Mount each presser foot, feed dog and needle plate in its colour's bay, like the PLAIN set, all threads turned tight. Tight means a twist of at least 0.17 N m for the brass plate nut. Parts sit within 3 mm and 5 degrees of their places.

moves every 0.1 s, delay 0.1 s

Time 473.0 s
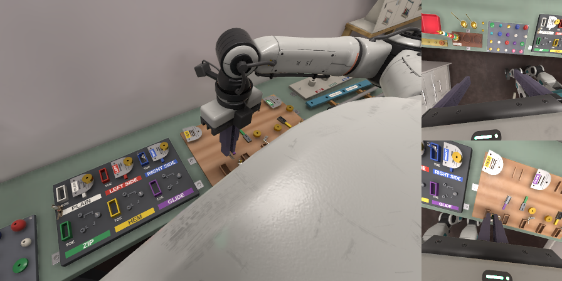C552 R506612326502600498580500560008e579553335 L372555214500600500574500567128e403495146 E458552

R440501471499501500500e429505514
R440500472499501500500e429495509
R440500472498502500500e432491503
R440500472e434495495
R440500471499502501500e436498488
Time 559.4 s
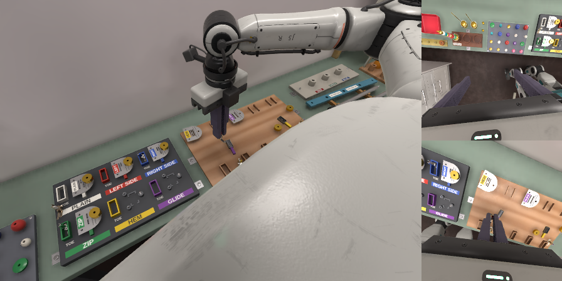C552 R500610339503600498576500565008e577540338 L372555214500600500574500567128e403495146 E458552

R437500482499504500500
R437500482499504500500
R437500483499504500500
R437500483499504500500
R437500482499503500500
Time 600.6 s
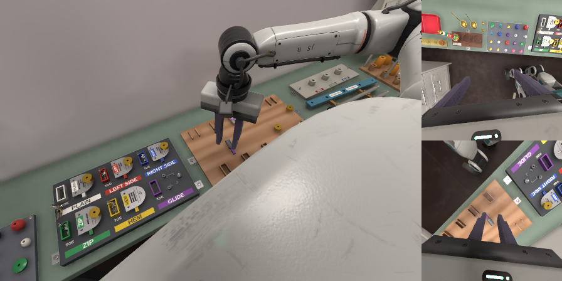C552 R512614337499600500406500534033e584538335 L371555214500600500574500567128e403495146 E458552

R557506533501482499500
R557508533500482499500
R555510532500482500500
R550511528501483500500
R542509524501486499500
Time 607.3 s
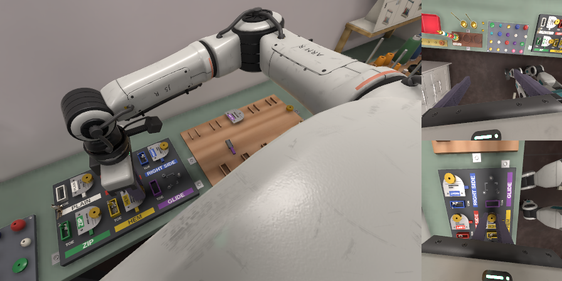C552 R453621303500600500534500406024e518545340 L371555214500600500574500567128e403495146 E458552

R500502500
hold
hold
R500502500500525500500
R500502500500550500500
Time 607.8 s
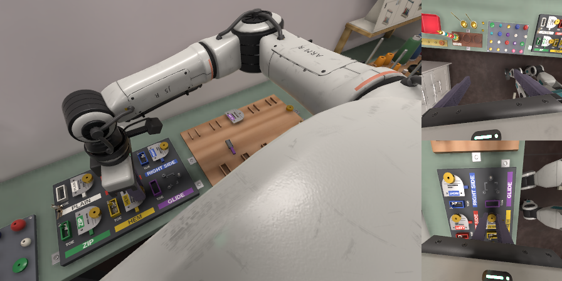C552 R453622303499600500530500405024e518545340 L372555214500600500574500567128e403495146 E458552

R500502500500560500500
R500502500500561500500
R500502500500561500500
R500502500500560500500
R500502500500560500500
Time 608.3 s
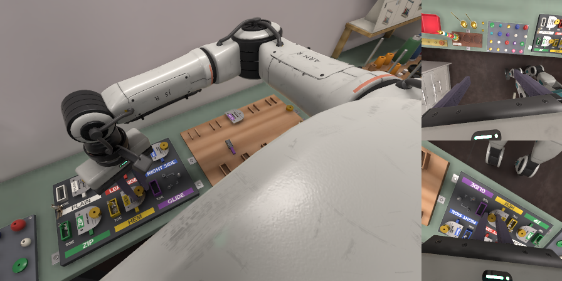C552 R453622303500600500428500430024e518548339 L372555214500600500574500567128e403495146 E458552

R500502500500561500500
R500502500500561500500
R500502500500561500500
R500502500500561500500
R500502500500561500500
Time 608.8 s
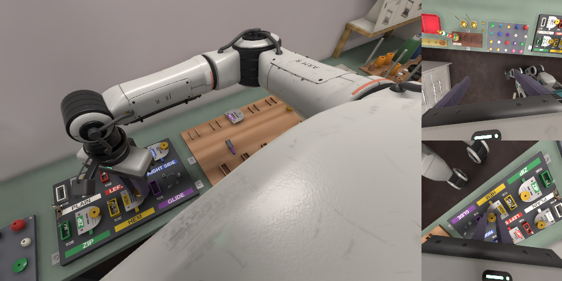C552 R453622303500600500406500535024e519553338 L372555214500600500574500567128e403495146 E458552

R500502500500560500500
R500502500500560500500
R500502500500561500500
R500502500500561500500
R500502500500561500500
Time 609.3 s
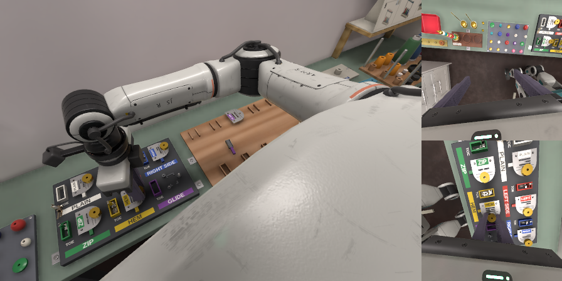C552 R453622303500600500491500600024e520557337 L372555214500600500574500567128e403495146 E458552

R500502500500561500500
R500502500500561500500
R500502500500560500500
R500502500500560500500
R500502500500561500500
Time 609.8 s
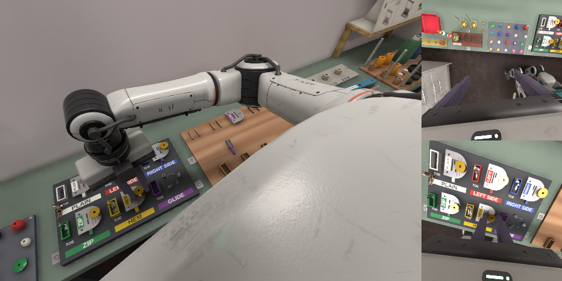C552 R453622303500600499585500552024e520563335 L372555214500600500574500567128e403495146 E458552

R500502500500561500500
R500502500500561500500e500502498
R500502500500561500500
R500502500500556500500
R500502500500535500500
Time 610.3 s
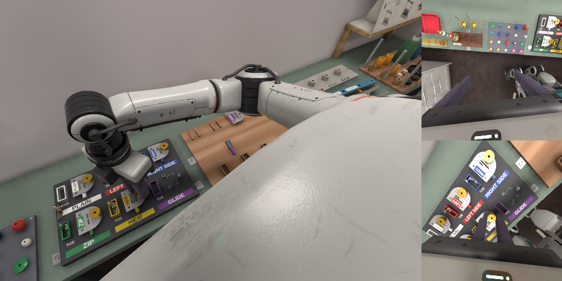C552 R453622303499600500584500445024e521568334 L372555214500600500574500567128e403495146 E458552

R500502500500513500500
hold
hold
R500502500500500500510
R500502500500500500506
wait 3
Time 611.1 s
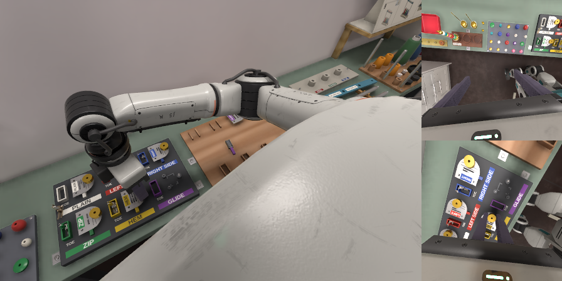C552 R453622303499600500570500429024e521570332 L372555214500600500574500567128e403495146 E458552

hold
R500499500500496500500
R500499500500475500500
R500500500500453500500
R500500501500443500500
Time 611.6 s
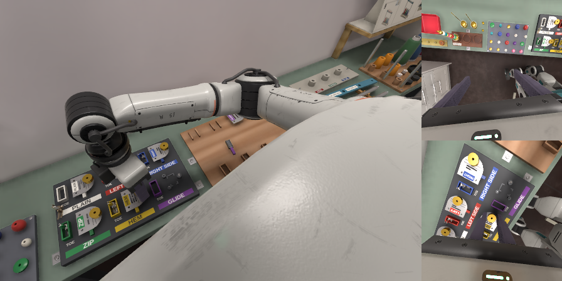C552 R453623303500600500581500441030e521569333 L372555214500600500574500567128e403495146 E458552

R500499500500440500500
R500499500500440500500
R500500500500440500500
R500500500500440500500
R500500500500440500500
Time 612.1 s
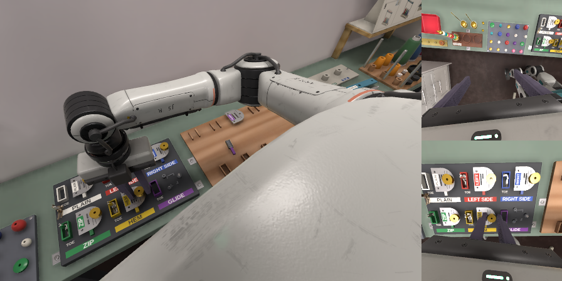C552 R453623303500600500589500545030e520562336 L372555214500600500574500567128e403495146 E458552

R500499500500440500500
R500499500500441500500
R500499500500441500500
R500500500500440500500
R500500500500440499500
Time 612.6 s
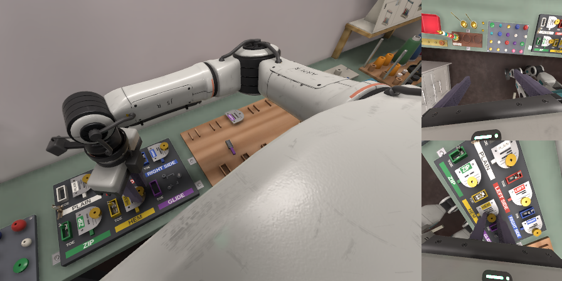C552 R453622303500600501498499600030e519556337 L372555214500600500574500567128e403495146 E458552

R500500500500440499500
R500500500499440500500
R500500500499440500500
R500500500500440500500
R500500500500440500500
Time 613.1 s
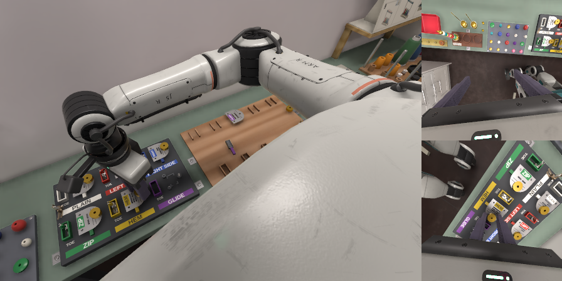C552 R453622303500600500409500541030e519552339 L372555214500600500574500567128e403495146 E458552

R500499500500441500500
R500500500500441500500
R500500500500440500500
R500500500500440500500
R500500500500440500500
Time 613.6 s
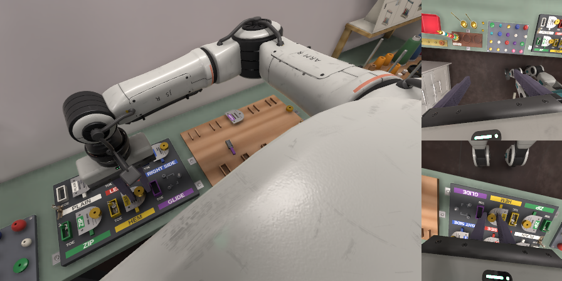C552 R453622303499600500423500436030e519548339 L372555214500600500574500567128e403495146 E458552

R500500500500440500500
R500500500500440500500
R500500500500444500495
R500500500500465500500
hold
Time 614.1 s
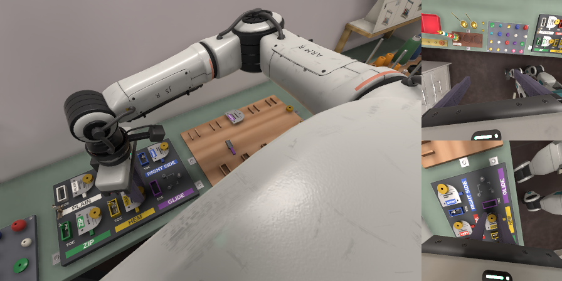C552 R453622303499600499522500403030e518545340 L372555214500600500574500567128e403495146 E458552

R500500500501498500495
hold
hold
R500500500500505500500
R500500500500526500500
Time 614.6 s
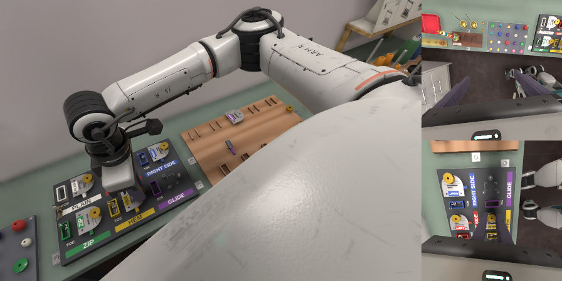C552 R453622303499600500533500406024e518545339 L372555214500600500574500567128e403495146 E458552

R500500500500547500500
R500500500500557500505
R500500500500560500500
R500500500500560500500
R500500500500560500500
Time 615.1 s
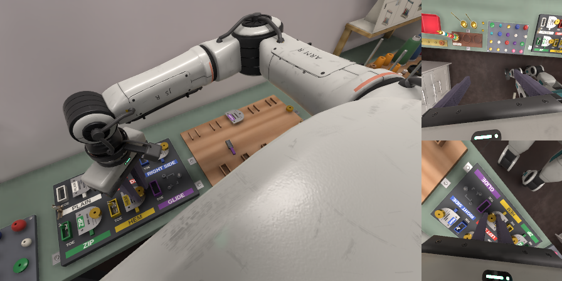C552 R453622303499600500454500411024e518547339 L372555214500600500574500567128e403495146 E458552

R500500500500560500500e501504500
R500500500500560500500
R500500500500560500500
R500500500500560500500
R500500500500560500500
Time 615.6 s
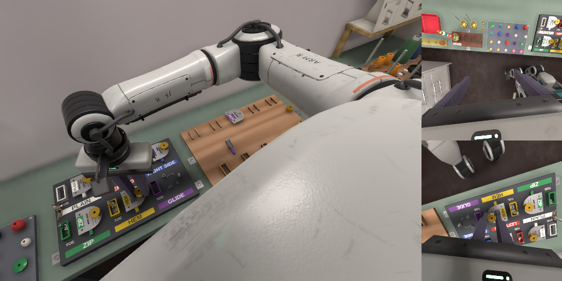C552 R453622303500600500400500503024e519550339 L372555214500600500574500567128e403495146 E458552

R500500500500560500500
R500500500500560500500
R500500500500560500500
R500500500500560500500
R500500500500560500500
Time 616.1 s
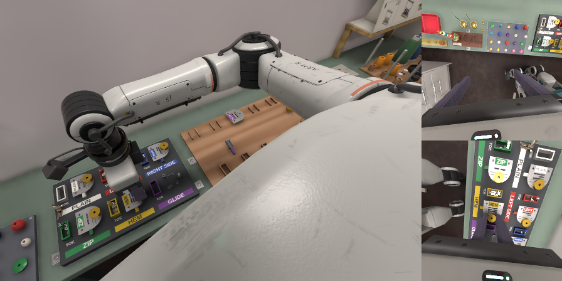C552 R453622303500600500459500591024e519554338 L372555214500600500574500567128e403495146 E458552

R500500500500560500500
R500500500500560500500
R500500500500560500500
R500500500500560500500
R500500500500560500500
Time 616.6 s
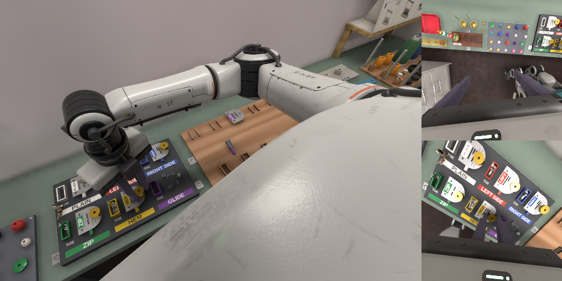C552 R453622303500600500565500576024e520559337 L372555214500600500574500567128e403495146 E458552

R500500500500560500500
R500500500500560500500
R500500500500560500500
R500500500500560500500
R500500500500556500500
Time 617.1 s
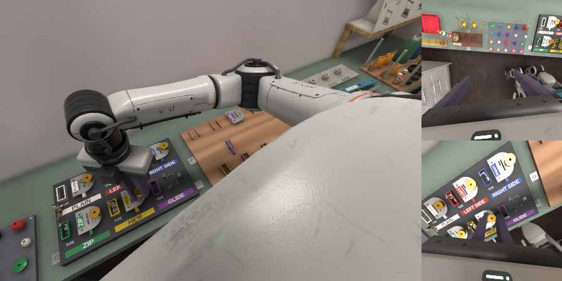C552 R453622303500600499597500474024e521566334 L372555214500600500574500567128e403495146 E458552

R500500500500535500500
hold
R500500500500502500500
hold
hold
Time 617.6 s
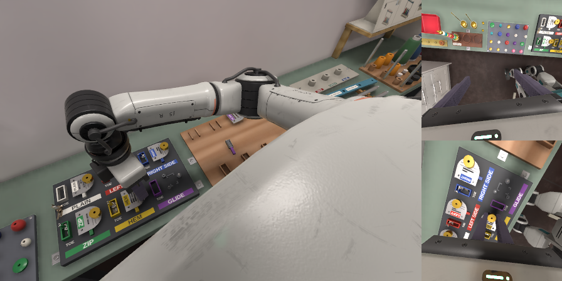C552 R453622303500600499570500428024e521569333 L372555214500600500574500567128e403495146 E458552

R500500500500500500510
R500500500500500500506
hold
hold
R500500500500496500500
R500500500500475500500
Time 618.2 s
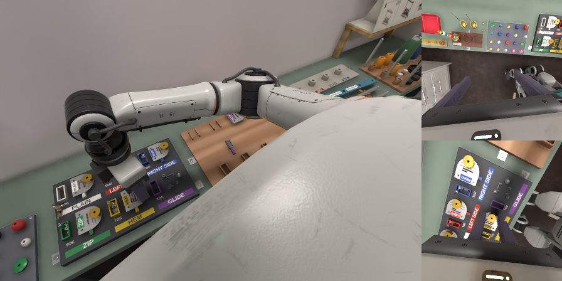C552 R453622303500600499570500429034e521569333 L372555214500600500574500567128e403495146 E458552

R500500500500452500500
R500500500500442500500
R500500500500441500500
R500500500500440500500
R500500500500440500500
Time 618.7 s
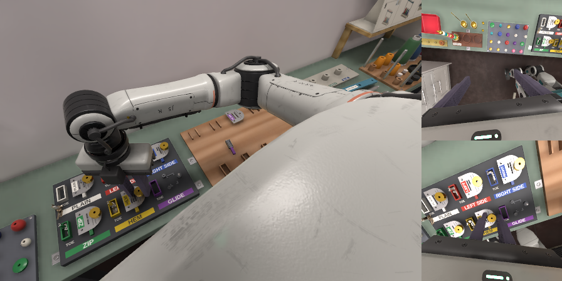C552 R453622303500600500599500512030e520564335 L372555214500600500574500567128e403495146 E458552

R500500500500440500500
R500500500500440500500
R500500500500440500500
R500500500500441500500
R500500500499441500500
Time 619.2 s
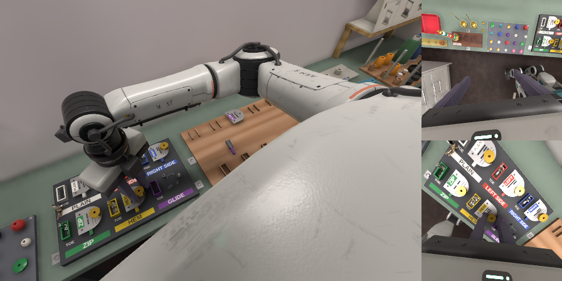C552 R453622303500600500532500595030e519558337 L372555214500600500574500567128e403495146 E458552

R500500500500440500500
R500500500500440500500
R500499500500440500500
R500500500500440500500
R500500500500440500500
